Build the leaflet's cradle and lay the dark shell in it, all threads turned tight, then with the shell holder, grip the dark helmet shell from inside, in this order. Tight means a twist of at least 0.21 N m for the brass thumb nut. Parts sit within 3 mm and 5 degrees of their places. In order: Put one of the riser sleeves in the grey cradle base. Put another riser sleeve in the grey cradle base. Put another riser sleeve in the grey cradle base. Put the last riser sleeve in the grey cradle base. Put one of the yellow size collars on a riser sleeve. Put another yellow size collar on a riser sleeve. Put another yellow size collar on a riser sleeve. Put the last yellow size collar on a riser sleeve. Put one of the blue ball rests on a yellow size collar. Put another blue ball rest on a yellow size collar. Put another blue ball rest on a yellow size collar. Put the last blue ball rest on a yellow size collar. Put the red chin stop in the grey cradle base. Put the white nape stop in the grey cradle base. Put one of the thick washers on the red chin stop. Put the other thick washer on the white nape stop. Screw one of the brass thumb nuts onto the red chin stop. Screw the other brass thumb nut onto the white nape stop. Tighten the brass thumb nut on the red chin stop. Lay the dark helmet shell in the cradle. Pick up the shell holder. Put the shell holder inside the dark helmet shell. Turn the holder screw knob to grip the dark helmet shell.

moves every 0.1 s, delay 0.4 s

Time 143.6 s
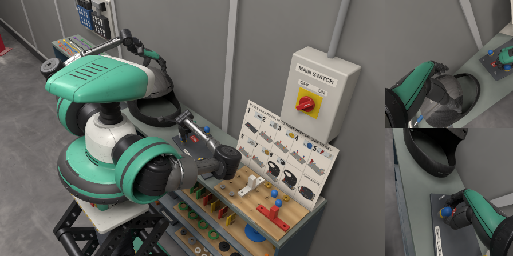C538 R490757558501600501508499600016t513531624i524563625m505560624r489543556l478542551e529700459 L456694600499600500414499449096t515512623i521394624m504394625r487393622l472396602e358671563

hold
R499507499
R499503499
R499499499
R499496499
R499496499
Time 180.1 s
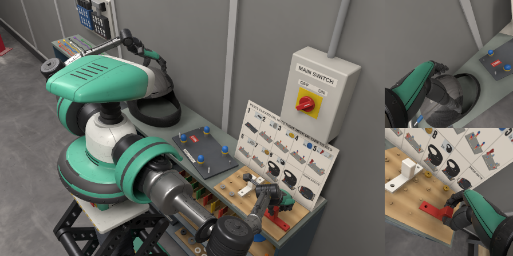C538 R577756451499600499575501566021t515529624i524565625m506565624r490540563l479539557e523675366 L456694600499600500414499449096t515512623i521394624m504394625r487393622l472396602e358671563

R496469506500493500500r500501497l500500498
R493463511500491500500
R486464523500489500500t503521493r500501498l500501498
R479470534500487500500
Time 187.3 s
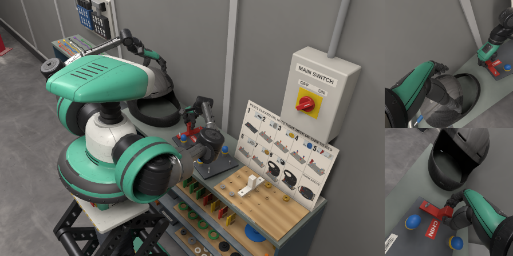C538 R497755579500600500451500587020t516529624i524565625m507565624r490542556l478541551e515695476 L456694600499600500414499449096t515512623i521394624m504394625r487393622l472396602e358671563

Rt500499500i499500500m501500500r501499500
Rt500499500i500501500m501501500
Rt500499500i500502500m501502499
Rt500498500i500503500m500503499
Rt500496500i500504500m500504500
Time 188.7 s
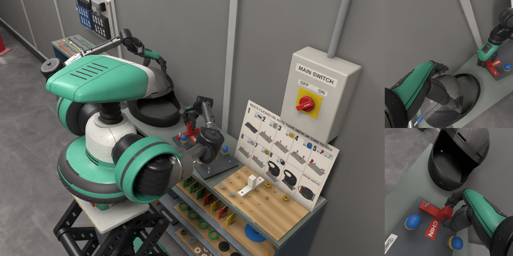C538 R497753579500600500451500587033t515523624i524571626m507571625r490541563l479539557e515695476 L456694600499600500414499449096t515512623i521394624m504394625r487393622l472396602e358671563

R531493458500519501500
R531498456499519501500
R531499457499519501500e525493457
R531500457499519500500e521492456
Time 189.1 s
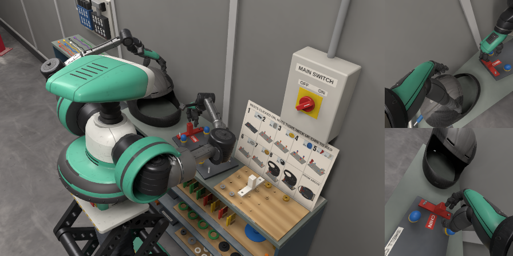C538 R504744569501600501466499594033t515523624i524571626m507571625r490540566l478539559e529689464 L456694600499600500414499449096t515512623i521394624m504394625r487393622l472396602e358671563

R532501456499519500500e517494456
R532501456499518500500
R532501456499518500500
R532501457499519501500
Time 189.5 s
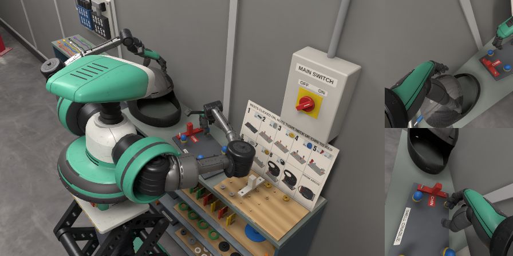C538 R517743552501600501493499600033t515523624i524571626m507571625r490540566l478539559e540687445 L456694600499600500414499449096t515512623i521394624m504394625r487393622l472396602e358671563

R532501457498519501500
R532500457498519500500e502495460
R532500457499519500500e500493460
R532500456499519500500
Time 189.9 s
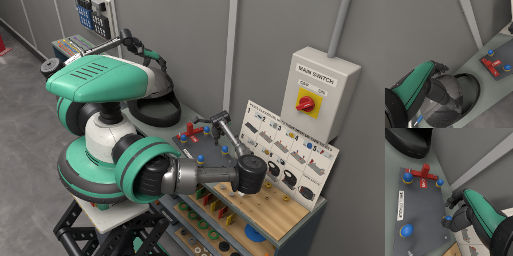C538 R530743534500600500519500598033t515523624i524571626m507571625r490540566l478539559e545686427 L456694600499600500414499449096t515512623i521394624m504394625r487393622l472396602e358671563

R532500456499518500500
R531500457499518500500
R531501458499519500500
R529502461499517500500
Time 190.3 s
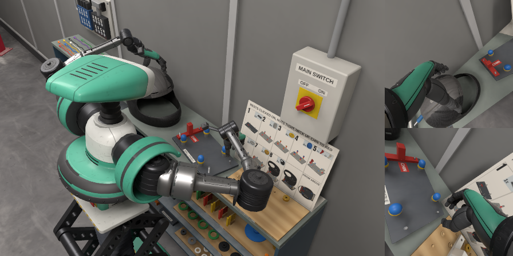C538 R544743516500600499545501589033t515523624i524571626m507571625r490540566l478539559e545684410 L456694600499600500414499449096t515512623i521394624m504394625r487393622l472396602e358671563

R525503466499515500500
R519506474499512500500
R513508482500509500500
R507506491500505500500
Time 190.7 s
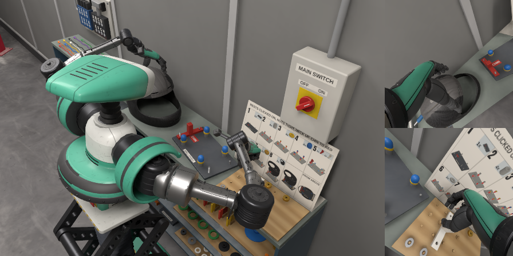C538 R557744498500600499567501575033t515523624i524571626m507571625r490540566l478539559e542683395 L456694600499600500414499449096t515512623i521394624m504394625r487393622l472396602e358671563

hold
hold
hold
hold
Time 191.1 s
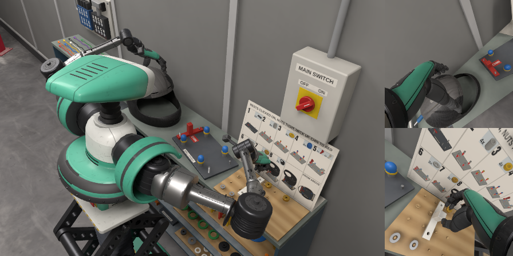C538 R562746490499600499576501565033t515523624i524571626m507571625r490540566l478539559e539683390 L456694600499600500414499449096t515512623i521394624m504394625r487393622l472396602e358671563

R500500499
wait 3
R499505500e501498501
R499512499
R500518499
R500521500
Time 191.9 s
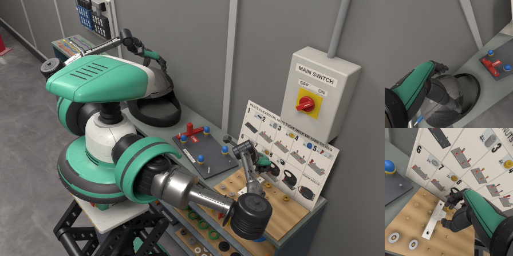C538 R562746490499600499576501565033t515523624i524571626m507571625r490540566l478539559e539683390 L456694600499600500414499449096t515512623i521394624m504394625r487393622l472396602e358671563

R500517500
R499510500
R500504500
hold
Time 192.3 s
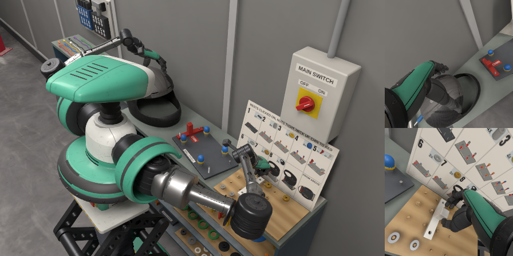C538 R562753490499600498576502565033t515523624i524571626m507571625r490540566l478539559e540684391 L456694600499600500414499449096t515512623i521394624m504394625r487393622l472396602e358671563

hold
hold
Rt500505500i500494500m500496501
hold
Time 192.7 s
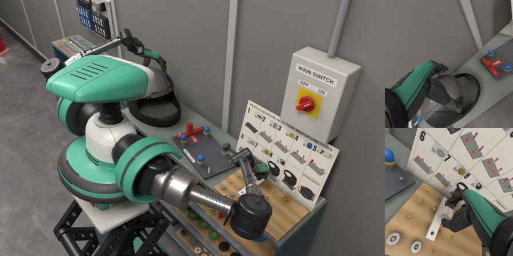C538 R562756490499600499576501565033t515523624i524571626m507571625r490540566l478539559e540685392 L456694600499600500414499449096t515512623i521394624m504394625r487393622l472396602e358671563

Ri500494500m500495500
Rt500504500i500494500m500494500
Rt500504500i500494500m500494500
Rt500499500i500499500m500495500
Rt500505499i499496499m499498499
Rt501515496i499493497m499495497r500500498l501500498
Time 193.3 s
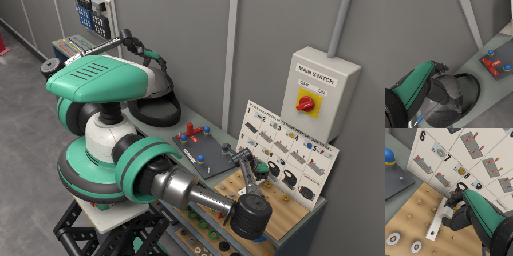C538 R562756490499600499576501565023t515527624i524565626m507566625r490540566l478539559e540685392 L456694600499600500414499449096t515512623i521394624m504394625r487393622l472396602e358671563

Rt502523493i498489497m499492496r500500497
Rt503524492i498489496m500491496l501500497
R500497500i498488496m500490496r500500497
R500492500i498487496r500500497l501500497
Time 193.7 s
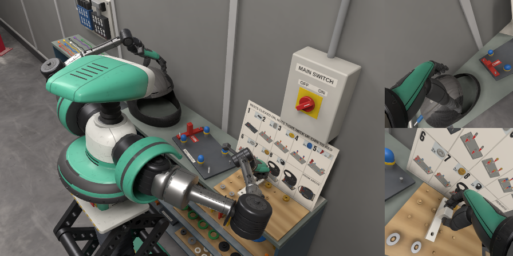C538 R562756490499600499576502565020t515527624i524562626m506563625r490540565l479539559e540685392 L456694600499600500414499449096t515512623i521394624m504394625r487393622l472396602e358671563

R500485500
R499480500r500500497l500500498
R495475504500501499500l500500498
R487471511500503500500
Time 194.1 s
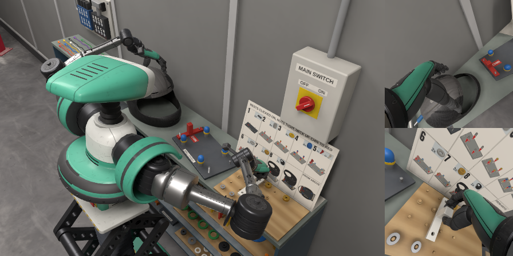C538 R562755490499600499576502565018t515529624i524562626m507563625r490540562l479539556e540685391 L456694600499600500414499449096t515512623i521394624m504394625r487393622l472396602e358671563

R477473521500505500500r500501498l500501498
R467481530500506500500e512498534
R460489536500506500500
R458495538499507500500r499501499l500501499
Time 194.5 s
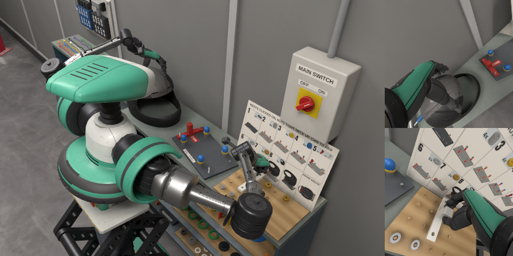C538 R560745492500600499578501563018t515529624i524562626m507563625r490540559l479539553e540683392 L456694600499600500414499449096t515512623i521394624m504394625r487393622l472396602e358671563

R459500536499506501500
R463502533500506501500
R470504527500505500500r500501499l500501500
R478507519500503500500e497506531
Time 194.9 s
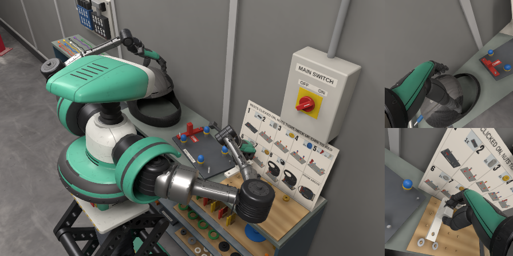C538 R545740505500600499583501556018t515529624i524562626m507563625r490541557l479540551e545684408 L456694600499600500414499449096t515512623i521394624m504394625r487393622l472396602e358671563

R486508511500502500500e498503518
hold
hold
hold
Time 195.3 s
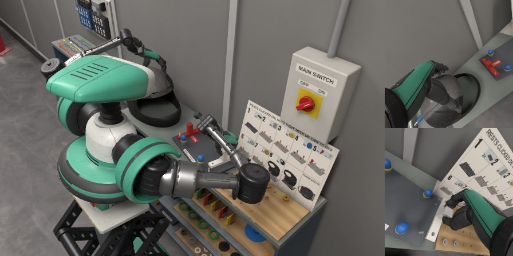C538 R532742517499600498587502550018t515529624i524562626m507563625r490542556l478542551e545688426 L456694600499600500414499449096t515512623i521394624m504394625r487393622l472396602e358671563

R500499500
hold
hold
hold
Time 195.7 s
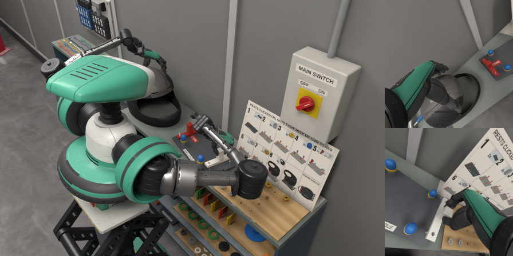C538 R531743518499600498587502549018t515529624i524562626m507563625r490542556l478542551e544688428 L456694600499600500414499449096t515512623i521394624m504394625r487393622l472396602e358671563

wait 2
R500504500501501500500
R501508499502502500500
R501508499502501500500
R500505499
R500504500
R500503500
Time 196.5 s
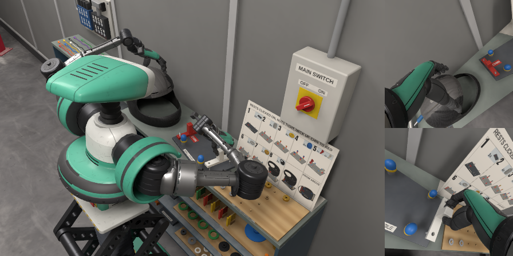C538 R531745518499600500588501548018t515529624i524562626m507563625r490542556l478542551e544689428 L456694600499600500414499449096t515512623i521394624m504394625r487393622l472396602e358671563

R500503500
R499503500
hold
R500500500
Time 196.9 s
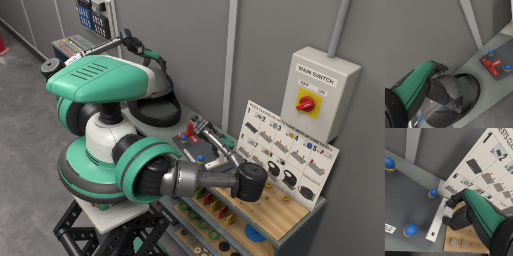C538 R531747518499600501588500548018t515529624i524562626m507563625r490542556l478542551e544690427 L456694600499600500414499449096t515512623i521394624m504394625r487393622l472396602e358671563

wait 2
R500502500
R500504500
R500505500
R500504500
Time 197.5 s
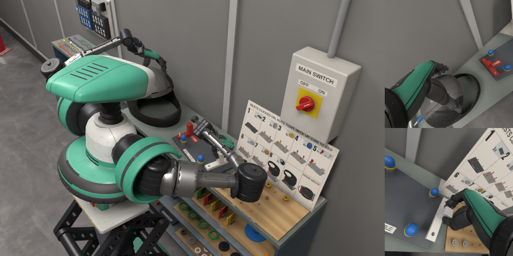C538 R531748518499600501588501548018t515529624i524562626m507563625r490542556l478542551e544691427 L456694600499600500414499449096t515512623i521394624m504394625r487393622l472396602e358671563

R500505499
R500505499
hold
hold
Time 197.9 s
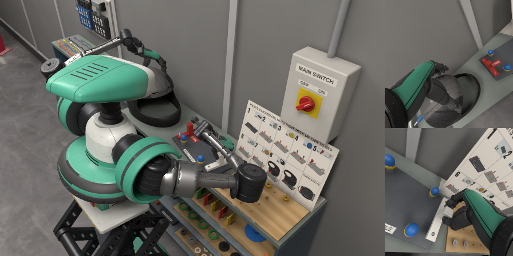C538 R531749518499600501588500548018t515529624i524562626m507563625r490542556l478542551e544692427 L456694600499600500414499449096t515512623i521394624m504394625r487393622l472396602e358671563

hold
R500503500
R500507500
R499509500
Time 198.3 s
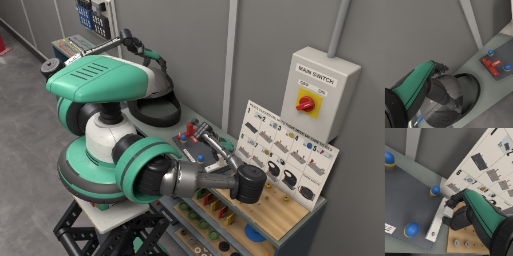C538 R531751518499600501588501548018t515529624i524562626m507563625r490542556l478542551e544692427 L456694600499600500414499449096t515512623i521394624m504394625r487393622l472396602e358671563

R499507500
R500504500
hold
R500500499
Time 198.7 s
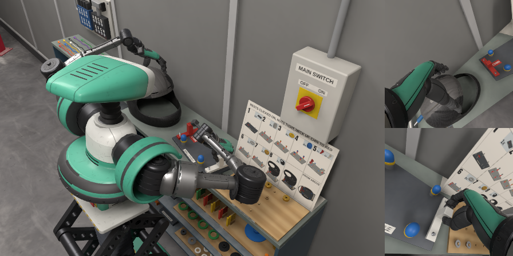C538 R531754518499600501588500548018t515529624i524562626m507563625r490542556l478542551e543693427 L456694600499600500414499449096t515512623i521394624m504394625r487393622l472396602e358671563

hold
hold
hold
Rt501512497i499494498m499495498
Rt500501500i500499500m500499500
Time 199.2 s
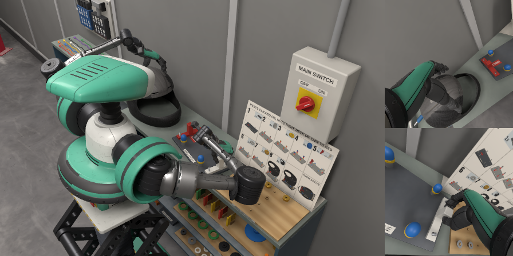C538 R531755518499600501588500548019t515528624i524562626m506563625r490542556l478542551e543694427 L456694600499600500414499449096t515512623i521394624m504394625r487393622l472396602e358671563

Rt500499500i500501500m500501500
R500500500t500499500i500502500m500502500
Rt500498500i500502500m500502500
Rt500498500i500503500m500503500
Rt500496500i500503500m500504500
Rt500498500i500505500r500499502l500499501
Rt501500500i500503500r500499504l501498503
Rt500501500l501498506
R500492500i500500499r500499506l500500504
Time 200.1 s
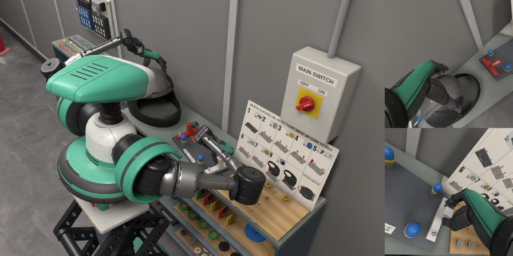C538 R531755518499600501588501548027t515525624i524566626m507567625r490542556l478542551e543694427 L456694600499600500414499449096t515512623i521394624m504394625r487393622l472396602e358671563

R500480500l500500502e503489500
R500473493500497500500r500499505l500500502
R500475480500490499500r500500502
R501483467500485499500r500500502
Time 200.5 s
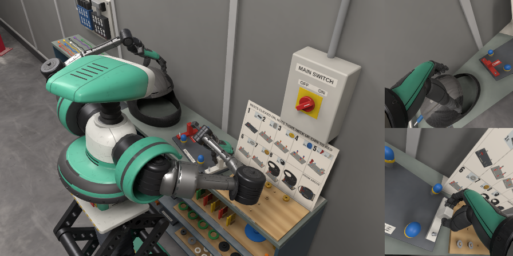C538 R531754518499600501588501548029t515524624i524569626m507569625r490541561l478540556e543694427 L456694600499600500414499449096t515512623i521394624m504394625r487393622l472396602e358671563

R502491459500482499500l500500502
R503501456500481499500
R502510457500481499500
R501519465500481499500l501499501
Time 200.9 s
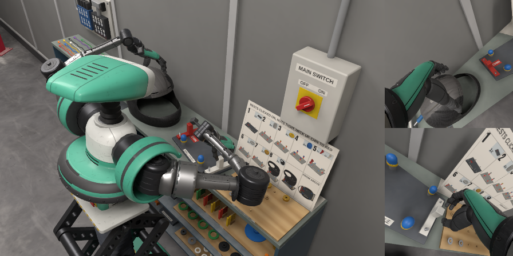C538 R531744511500600501581499558029t515524624i524569625m507569625r490540565l478540558e545688417 L456694600499600500414499449096t515512623i521394624m504394625r487393622l472396602e358671563

R500528475501482499500
R501532485501484500500
R501529492500487500500
R501520497500491500500e499499498
